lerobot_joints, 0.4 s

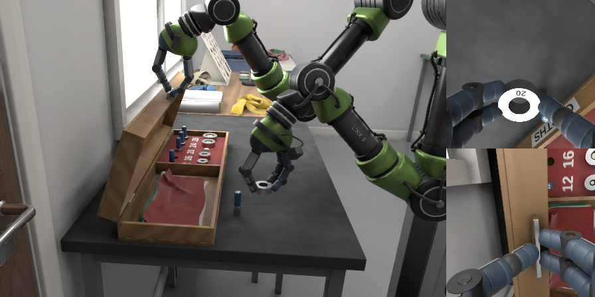R joints -30 38 103 -25 -88 -161, 652 33 249, 30 0 -95, -95 1 -30, 0, tips 0 7 140, 12 24 146, -12 24 146. L joints -2 -8 144 -15 -97 -152, 411 219 91, 7 -12 -99, 87 49 0, 29, tips 0 24 145, 12 -22 146, -12 -23 147. Torso joints 588. Base. Camera 471 975 464, 3 -93 -36, -100 -5 3
{"right_j1.pos": -30.1, "right_j2.pos": 38.0, "right_j3.pos": 103.3, "right_j4.pos": -25.1, "right_j5.pos": -88.0, "right_j6.pos": -161.4, "right_grip.pos": 0, "right_thumb_x.pos": 0.0, "right_thumb_y.pos": 7.3, "right_thumb_z.pos": 140.4, "right_index_x.pos": 11.5, "right_index_y.pos": 23.9, "right_index_z.pos": 145.7, "right_middle_x.pos": -11.5, "right_middle_y.pos": 23.6, "right_middle_z.pos": 146.1, "left_j1.pos": -2.3, "left_j2.pos": -7.8, "left_j3.pos": 143.5, "left_j4.pos": -14.5, "left_j5.pos": -97.0, "left_j6.pos": -152.1, "left_grip.pos": 23, "left_thumb_x.pos": 0.0, "left_thumb_y.pos": 24.0, "left_thumb_z.pos": 145.2, "left_index_x.pos": 11.5, "left_index_y.pos": -21.9, "left_index_z.pos": 146.2, "left_middle_x.pos": -11.5, "left_middle_y.pos": -23.1, "left_middle_z.pos": 146.6, "t1.pos": 588.4, "forward.pos": 0.0, "left.pos": 0.0, "turn_left.pos": 0.0}

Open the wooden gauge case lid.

{"right_j1.pos": -28.1, "right_j2.pos": 43.1, "right_j3.pos": 95.6, "right_j4.pos": -21.8, "right_j5.pos": -90.3, "right_j6.pos": -161.7, "right_grip.pos": 0, "right_thumb_x.pos": 0.0, "right_thumb_y.pos": 12.3, "right_thumb_z.pos": 137.9, "right_index_x.pos": 11.5, "right_index_y.pos": 15.0, "right_index_z.pos": 143.6, "right_middle_x.pos": -11.5, "right_middle_y.pos": 13.8, "right_middle_z.pos": 143.7, "left_j1.pos": -2.3, "left_j2.pos": -7.7, "left_j3.pos": 143.5, "left_j4.pos": -14.5, "left_j5.pos": -97.1, "left_j6.pos": -152.2, "left_grip.pos": 11, "left_thumb_x.pos": 0.0, "left_thumb_y.pos": 9.5, "left_thumb_z.pos": 140.1, "left_index_x.pos": 11.5, "left_index_y.pos": -9.1, "left_index_z.pos": 142.2, "left_middle_x.pos": -11.5, "left_middle_y.pos": -11.0, "left_middle_z.pos": 142.7, "t1.pos": 588.2, "forward.pos": 0.0, "left.pos": 0.0, "turn_left.pos": 0.0}
